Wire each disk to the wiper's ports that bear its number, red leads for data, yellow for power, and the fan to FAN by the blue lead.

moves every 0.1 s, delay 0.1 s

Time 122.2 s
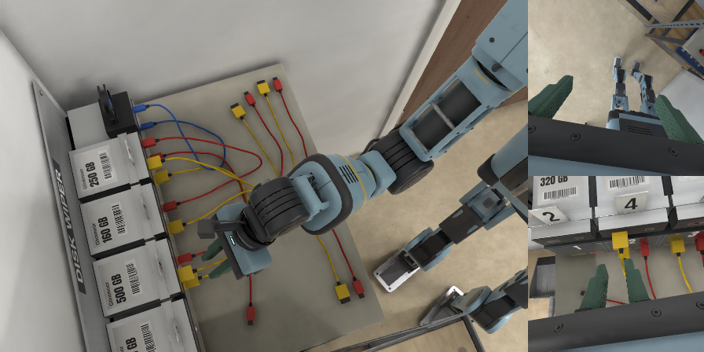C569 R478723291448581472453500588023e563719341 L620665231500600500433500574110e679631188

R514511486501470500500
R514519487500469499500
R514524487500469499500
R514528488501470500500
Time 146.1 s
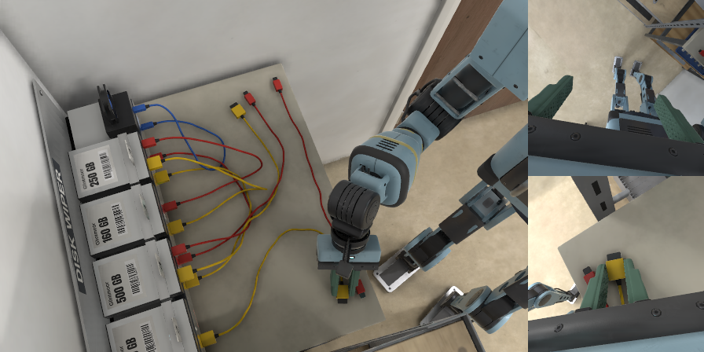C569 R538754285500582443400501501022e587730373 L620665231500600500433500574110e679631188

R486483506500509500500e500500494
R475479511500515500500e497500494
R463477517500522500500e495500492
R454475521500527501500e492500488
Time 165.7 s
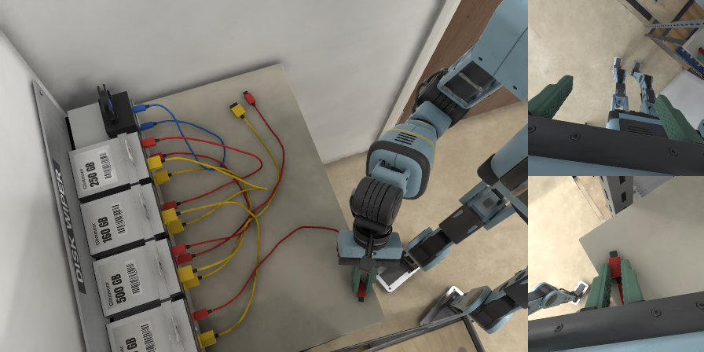C569 R548755287498582443400500503015e592729380 L620665231500600500433500574110e679631188

R500497500
R500493500
R494488503500503500500
R485484507500507500500
R473482512500513500500
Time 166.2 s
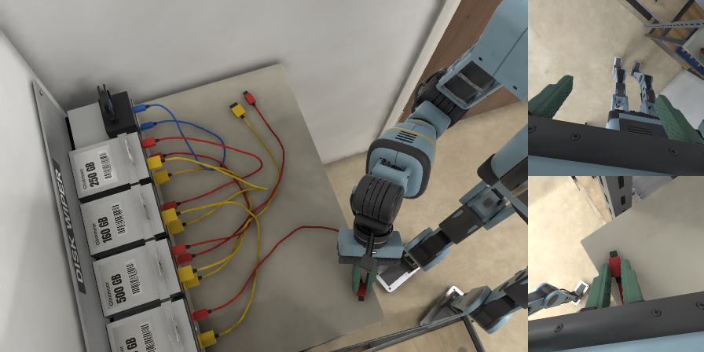C569 R547752287497582443400500505015e592729380 L620665231500600500433500574110e679631188

R460483519500520500500e497501493
R451484524500524500500e496501491
R448485526500526500500
R447483526500527501500
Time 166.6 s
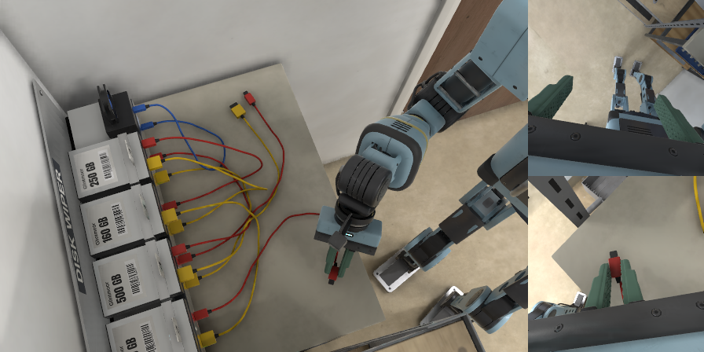C569 R531744295482582445405501532015e589729377 L620665231500600500433500574110e679631188

R448480527501527501500
R450477526501526500500
R450475526500525500500
R450476526500525501500
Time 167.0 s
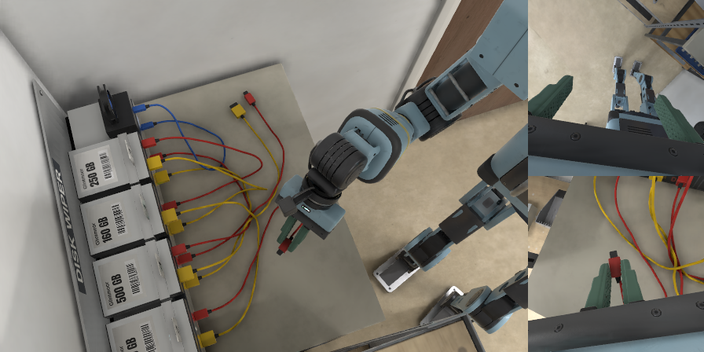C569 R508736306462582457426500567015e582729371 L620665231500600500433500574110e679631188

R450478527500525501500
R450483528501523501500e471491483
R449488528501519501500
R451496526500513500500
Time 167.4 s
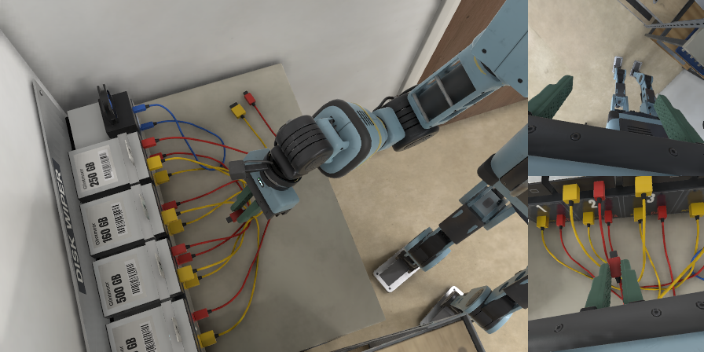C569 R485726318449582474455500589015e569726364 L620665231500600500433500574110e679631188

R453503523500507500500
R460509517
R468511508
R477510501500500501500
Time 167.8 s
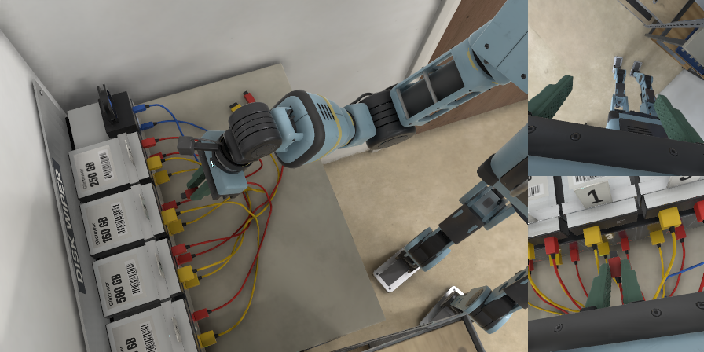C569 R465727328446582481467500594015e557720363 L619665231500600500433500574110e679631188

R486506498
R493503498
hold
hold
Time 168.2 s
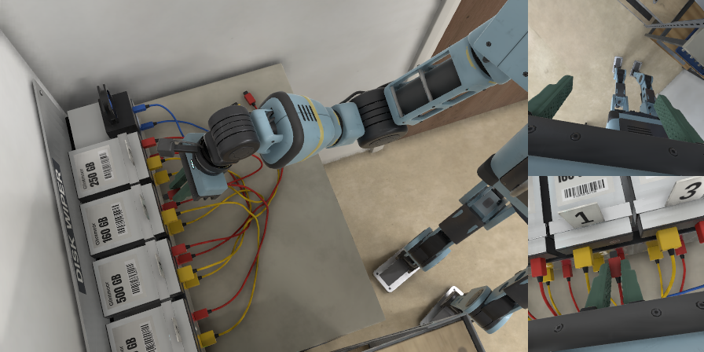C569 R458730328446582481467500595015e554718362 L619665231500600500433500574110e679631188

hold
R498498500
R496496501
R496496501
R496499501
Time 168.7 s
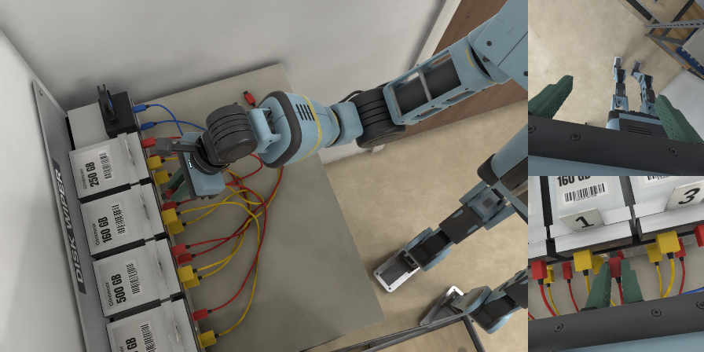C569 R457729328446582481467500594015e553717362 L620665231500600500433500574110e679631188

R495501500
R493502499500500501500
R492501498
R491501497
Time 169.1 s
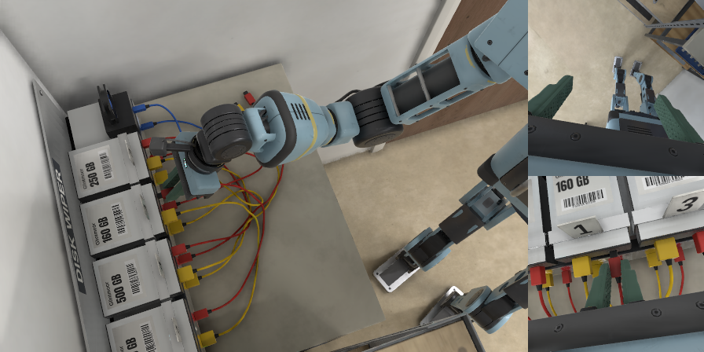C569 R454729328445581481467500594015e551716362 L620665231500600500433500574110e679631188

R489502496
R487502496
R486503496
R485503495
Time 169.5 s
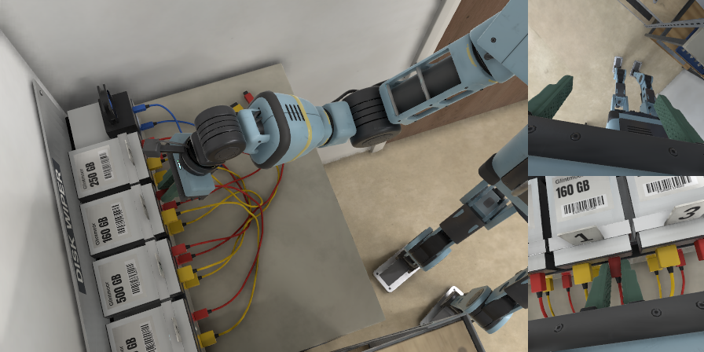C569 R453729327446582481467500594015e549714361 L620665231499600500433500574110e679631188

hold
hold
hold
hold
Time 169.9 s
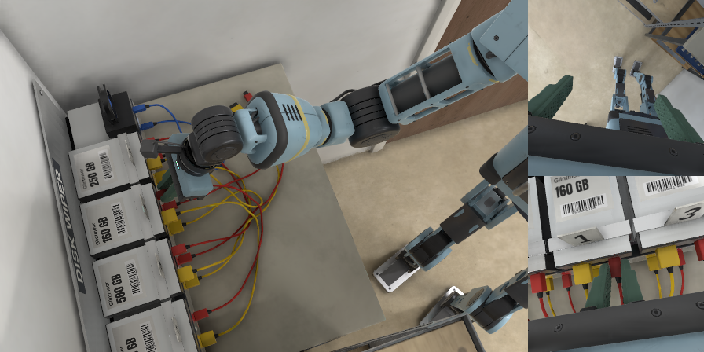C569 R453729327448583482467500595015e548714360 L621665232499600500433500574110e679631188

R491503497
R497502499
R500502500
R501501500
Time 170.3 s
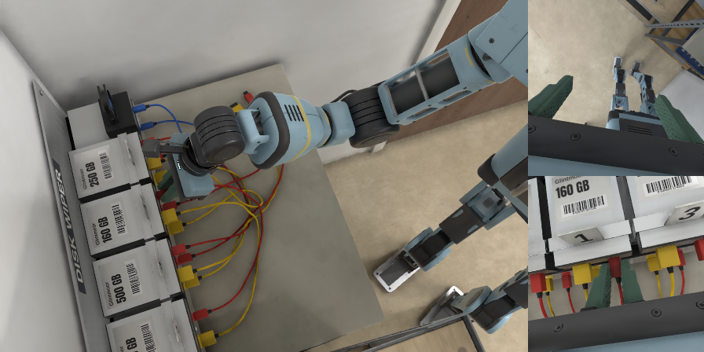C569 R453729327446582482467500595015e549715361 L619665231500600500433500574110e679631188

hold
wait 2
R501501500500500500510
hold
hold
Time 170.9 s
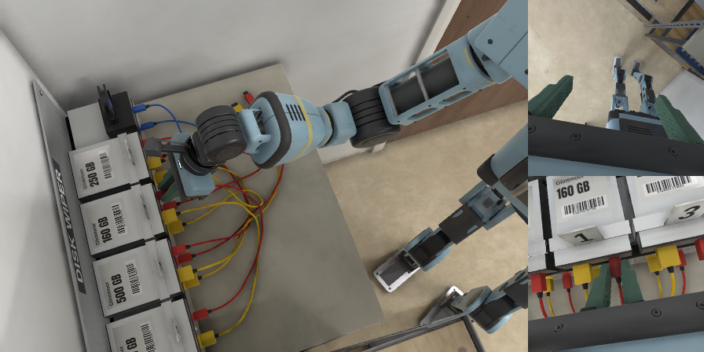C569 R453729327445581481467501595015e550715361 L619665231500600500433500574110e679631188

hold
hold
hold
R500499500
R502496500
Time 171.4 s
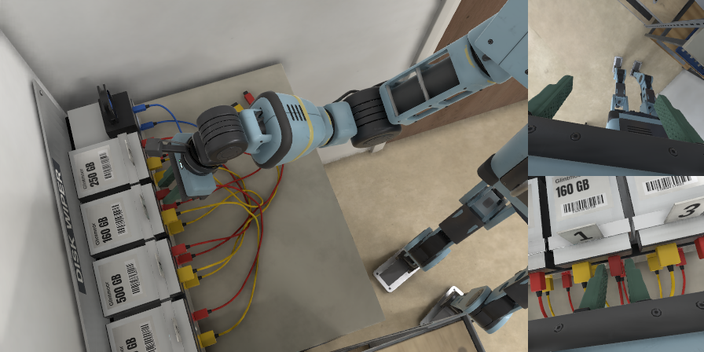C569 R453729327445581481467500595025e550716361 L620665231500600500433500574110e679631188

R505491501
R512487505
R519486510500502500500
R526491519500509500500
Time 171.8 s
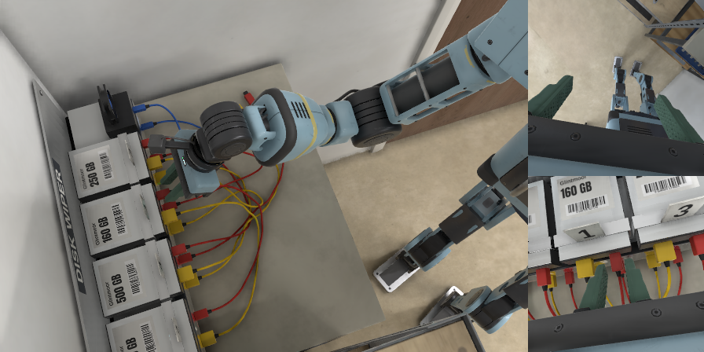C569 R456726328445581481467500595025e551716362 L619665231500600500433500574110e679631188

R529498529500516500500
R528502538500524500500
R525505545500530500500
R524508549500533500500
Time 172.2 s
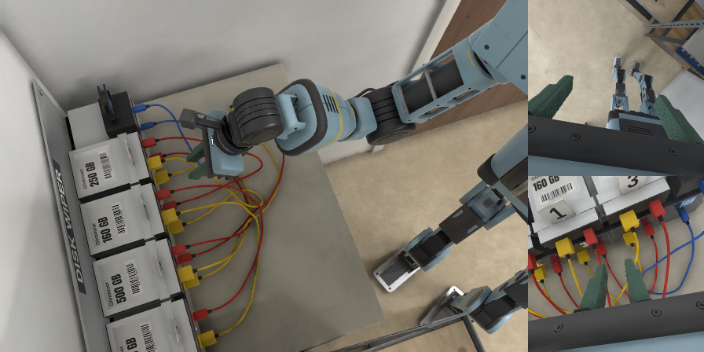C569 R467724340442581494490500599025e560722365 L620665231500600500433500574110e679631188

R525511550500534500500
R526515551500535500500
R526520551500535500500
R526524550501535500500
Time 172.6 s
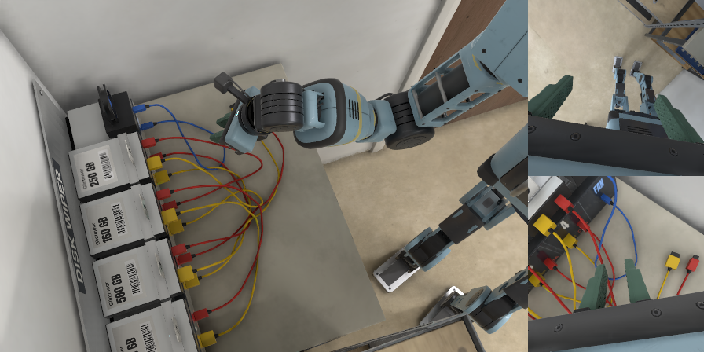C569 R478729362447582522539501592025e571726365 L620665231500600500433500574110e679631188

R526528548501533500500
R525532544500528500500
R522533538500521499500
R515526527500512499500
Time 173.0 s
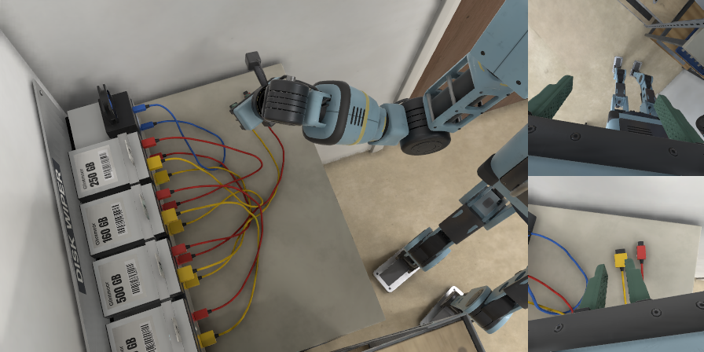C569 R489741383463582544578501563025e579729363 L619665231500600500433500574110e679631188

R509519516501505500500
R504510507
hold
hold
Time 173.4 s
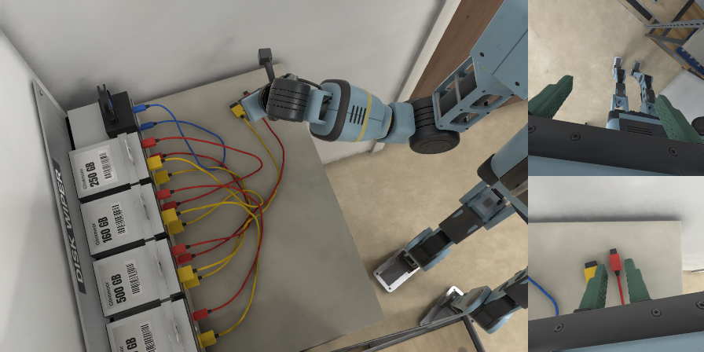C569 R494749391469582549584500554025e584730365 L620665231500600500433500574110e679631188

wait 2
R499502501
R497505503499501500500
R496509504
R495511505
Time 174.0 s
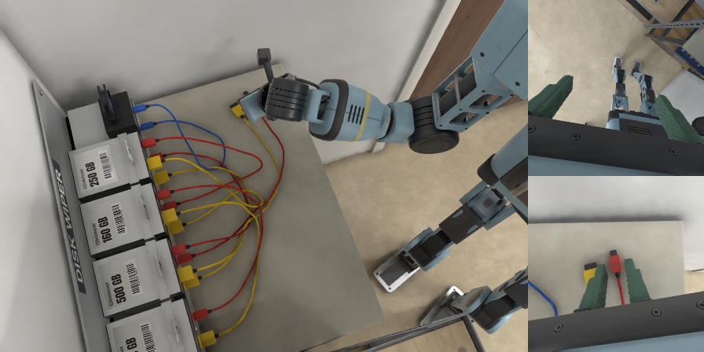C569 R493751392470582549585500553025e584730365 L620665231500600500433500574110e679631188

R497511505
R498510503
R499507501
R499504500
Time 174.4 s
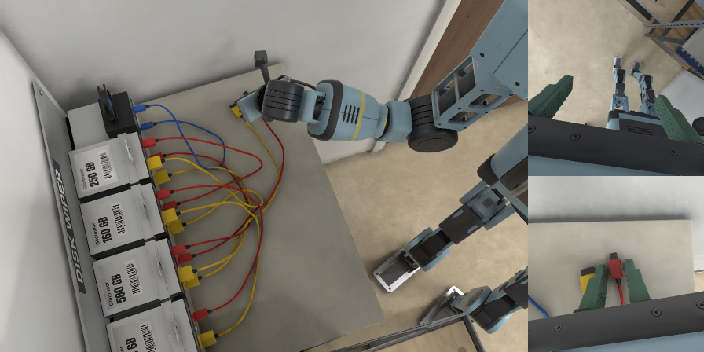C569 R492756393470582549585500553025e583730365 L620665231500600500433500574110e679631188

R500502500
hold
R500500500
hold
R500500500500500500475
R500500500
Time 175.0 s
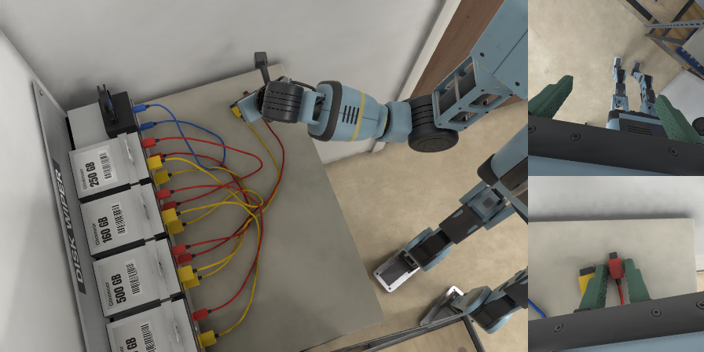C569 R492756394470582549585500553025e584730365 L620665231500600500433500574110e679631188

hold
hold
R500499500
R500495499
